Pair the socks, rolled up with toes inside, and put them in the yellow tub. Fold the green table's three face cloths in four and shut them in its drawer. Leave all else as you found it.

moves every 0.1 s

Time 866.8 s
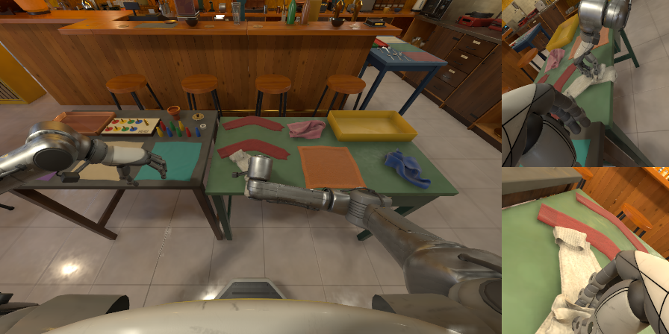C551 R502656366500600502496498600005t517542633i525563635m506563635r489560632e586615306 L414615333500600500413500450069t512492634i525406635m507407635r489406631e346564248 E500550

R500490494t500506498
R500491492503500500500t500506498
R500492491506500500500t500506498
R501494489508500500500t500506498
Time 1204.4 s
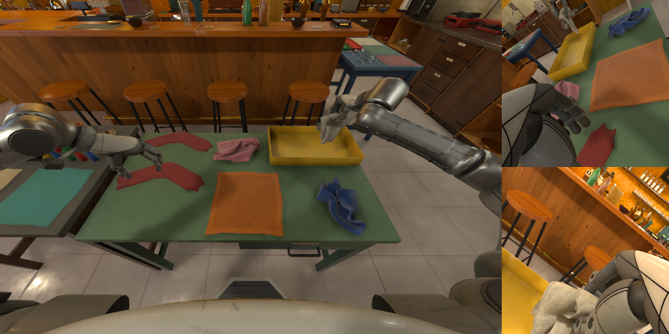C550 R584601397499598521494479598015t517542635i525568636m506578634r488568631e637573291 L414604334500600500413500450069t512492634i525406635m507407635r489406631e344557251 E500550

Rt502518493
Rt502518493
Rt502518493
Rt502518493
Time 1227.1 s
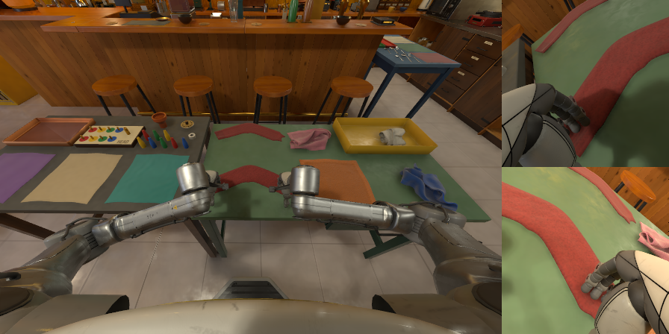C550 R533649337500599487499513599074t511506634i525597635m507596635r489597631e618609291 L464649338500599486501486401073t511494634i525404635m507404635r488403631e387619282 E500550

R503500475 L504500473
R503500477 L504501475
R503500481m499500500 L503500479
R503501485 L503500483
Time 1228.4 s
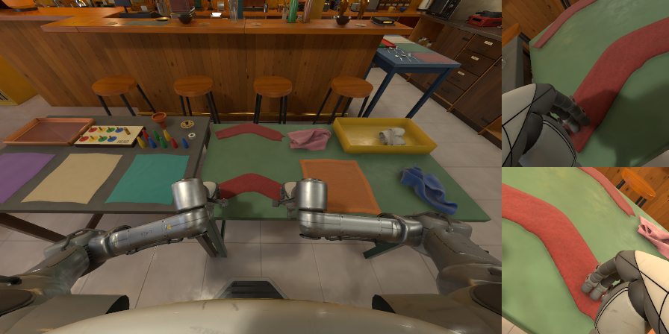C550 R534648326500599486499514599074t511506634i525596635m507596636r489597631e620611286 L465647326500599486500486401073t511494634i525404635m507404635r488403631e387622277 E500550

R501498507m500501500 L500497509
R501500507 L501499509
R501502505 L502501506
R501506502 L501506503
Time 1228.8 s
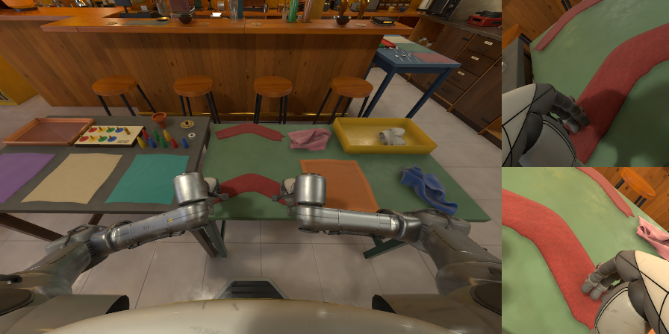C550 R534647329500599485500515599074t511506634i525596635m507596636r489597631e619610287 L465647330500599486500486401073t511494634i525404635m507404635r488403631e388621279 E500550

R501508500 L501508500
hold
R501502498 L501502497
R501502496501500501500 L501501495501500500500
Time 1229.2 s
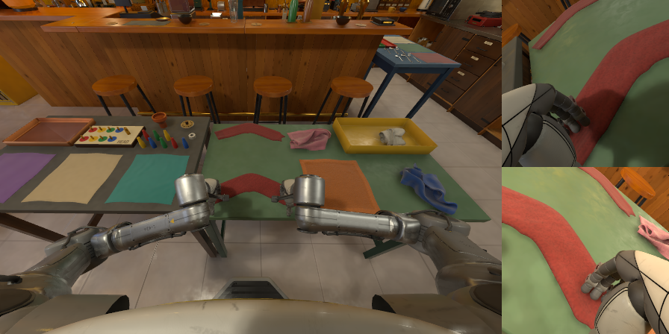C550 R534649329500599486500514599074t511506634i525596635m507596635r489597631e619611287 L465649330500599486500486401073t511494634i525404635m507404635r488403631e388622278 E500550

R501502493 L501501492
R501502489501500500500 L501501488502500500500
R501503488503500500500 L501501486503500500500
R500503489506500500500m499499500 L501502486506500500500
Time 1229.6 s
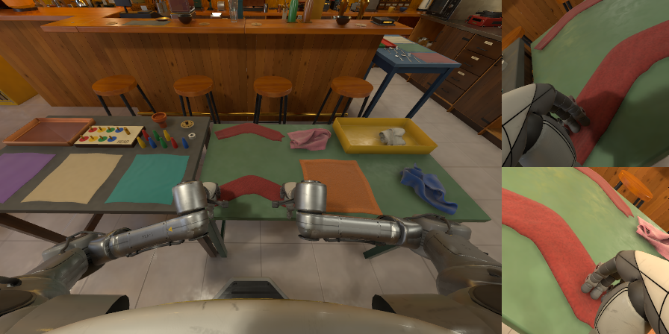C550 R534649326500599489500511599074t511506634i525596635m507597635r489597631e620613284 L465649326500599489500489401073t511494634i525404635m507404635r488403631e387623274 E500550

R501504490509500500500e500507491 L501502489509500500500e492502484
R501505491512500500500e501508488 L501504491512500500500e491502481
R501506492513500500500 L501505492514500500500e491503479
R501506492514500501500m500499500 L501506493514500500500e492503477
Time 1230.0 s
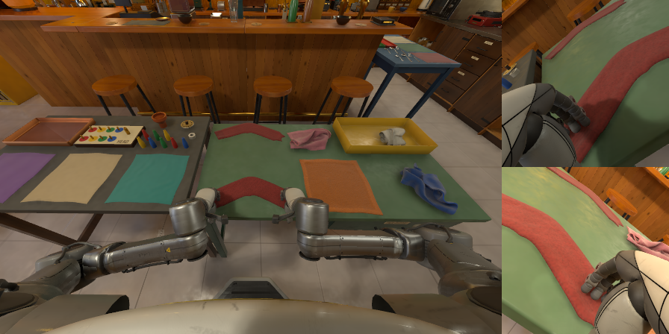C550 R534651324500600505500495600074t511506634i525596635m506596635r489597631e621615278 L465651323500600505500505400073t511494634i525404635m507404635r488403631e385624267 E500550

R501507493514500501500 L501506494514500500500
R501507494514500500500 L501507494514500500500
R501508494514500500500m501500500 L501507494514500500500
R501508494514500500500 L500507494514500500500
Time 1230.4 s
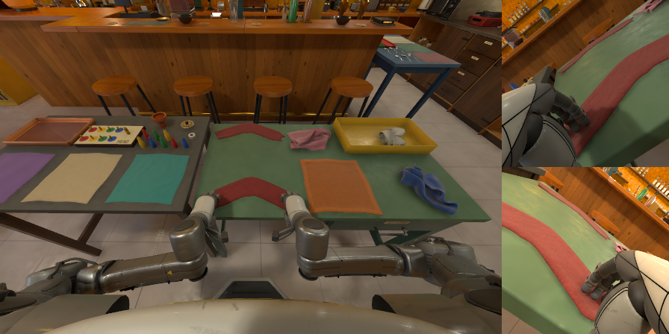C550 R534653322500597525500475597074t511506634i525596635m506596635r489597631e621619271 L465653322500597525500525403073t511494634i525404635m507404635r488403631e383626258 E500550

R501508494514500500500e500506487 L501508495514500500500e493499481
R501508494514500500500 L501508494514500500500
R501508495514500501500 L501507495513500500500
R501507494513500501500 L500506494513500500500
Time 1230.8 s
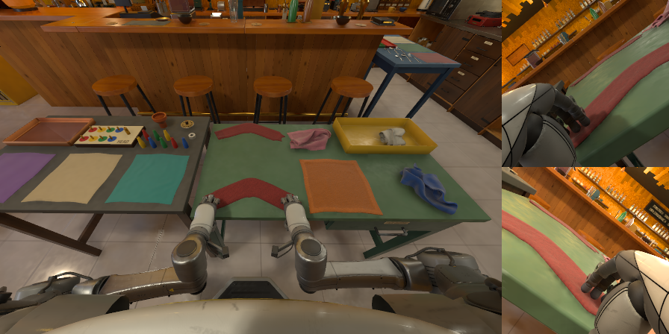C550 R534656321500590544500456590074t511506634i525597635m507597635r489597631e622621265 L465656321500590544500544410073t511494634i525404635m507404635r488403631e382627251 E500550

R501507494513500500500 L501507494514500500500
R501507495514500500500 L501507495514500500500e497499489
R501507495514500501500 L501507495514500500500e498499493
R501507495514500501500 L500506496514500500500
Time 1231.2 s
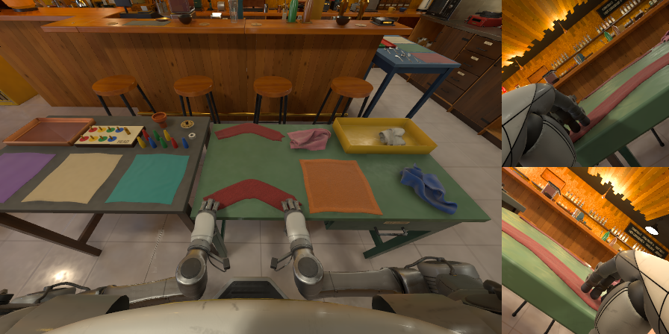C550 R534658320500580561500439580074t511506634i525597635m507597635r489597631e621623260 L465658319500579561500561421073t511494634i525404635m507404635r488403631e382628246 E500550

R501507495514500500500e494506497 L501506495514500500500
R501507495514500500500m499499500e493506499 L501506495513500500500
R501506496514500500500 L501506495513500500500
R501506495513500500500 L501506495514500500500
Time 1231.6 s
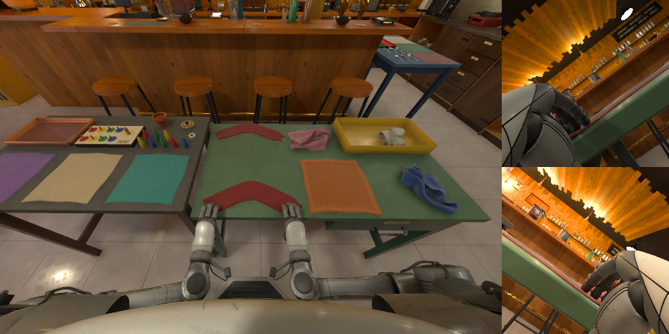C550 R534660319500566575500425566074t511506634i525597635m506597635r489597631e619626259 L465660318500566575500575434073t511494634i525404635m507404635r488403631e383629244 E500550

R500506494513500500500 L501506494514500500500
R500506493513500500500 L501506494513500500500
R501506494514500500500 L501505494513500500500
R501506495514500500500m501499500 L501505495514500500500
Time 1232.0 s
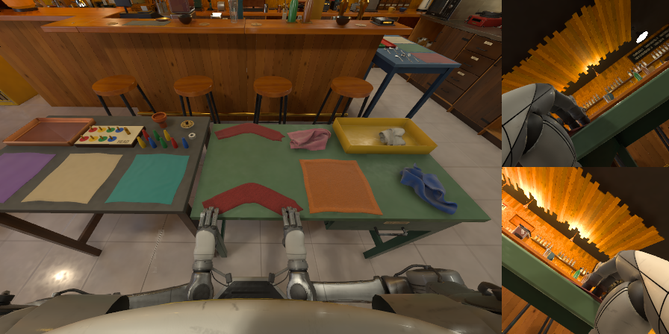C550 R534661317500550587500413550074t511506634i525597635m506596635r489597631e616629257 L465661316500550587500587450073t511494634i525404635m507404635r488403631e386631243 E500550

R501505495514500500500 L501505495514500500500
R501505495513500501500 L501505495513500500500
R501505495513500501500 L501504495513500500500
R501505495513500500500e487509496 L501504495514500500500
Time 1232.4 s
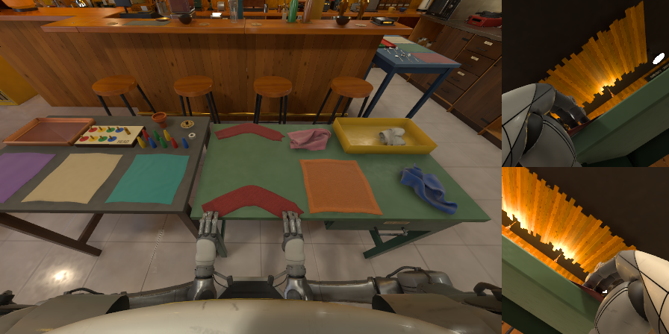C550 R534663315499531595501405531074t511506634i525597635m507596635r489597631e611632257 L465662315500531595501595469073t511494634i525404635m507404635r488403631e390633244 E500550

R501504496513500500500e488510491 L500504496513500501500
R501504496512500500500e488509491 L501504497511500500500
R501503497509500500500e490508493 L501503497509500500500
R501502498507500500500 L501502498507500500500
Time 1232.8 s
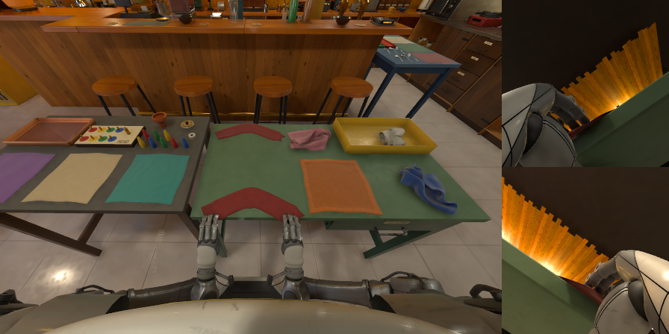C550 R534663314500515599500401515074t511506634i525597635m507596635r489597631e607635253 L465663313500515599501599485073t511494634i525404635m507404635r488403631e394636246 E500550

R500502498505500500500m499500500e494504494 L501501499505500500500
R501501499
hold
hold
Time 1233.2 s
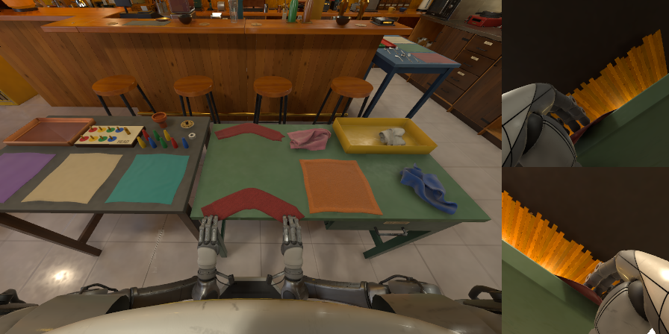C550 R534663314500510599500401510074t511506634i525597635m506596635r489597631e605636252 L465663313500510599501599490073t511494634i525404635m507404635r488403631e395637247 E500550

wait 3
L500501499
hold
hold
L501500500
hold
hold
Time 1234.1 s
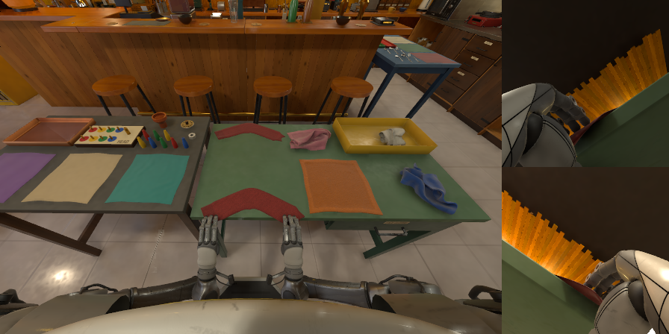C550 R534663314500511599500401511074t511506634i525597635m506596635r489597631e605636252 L465664313500511599501599489073t511494634i525404635m507404635r488403631e395637247 E500550

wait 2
R501499500i500498500m500499500r500499500 L501496502500499501500t500499500i500501500m500501500r500501500
R501498500t501503500i500495500m500495500r500496500e500501494 L500493505r500504500
R501498500i500495500r500495500 L499492509t500493500i500504500m500502500r500506500
R501498498i500495500m500495500r500495500 L499495510t500498500i500503500m500503500r500502500
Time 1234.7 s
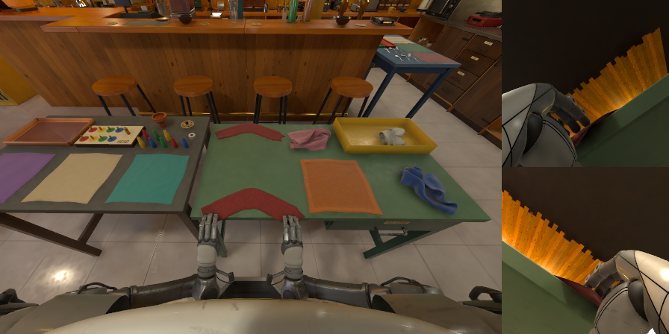C550 R534663314500511599500401511069t512508634i525593635m506593635r489593631e606636250 L465661316499511599500599489070t512492634i525406635m507405635r489407631e394636248 E500550

R501498499t501503500i500495500m500495500r500496500 L500498508t501496500i500505500m500505500r500503500
R501498499t501503500i500495500m500495500r500496500 L500500505t501497500i500505500m500505500r500504500
R501498499t501504500i500495500m500495500r500496500 L501502502i500505500m500505500r500505500
R501498498t501504500i500495500m500495500r500495500 L501502499t501496500i500505500m500505500r500505500
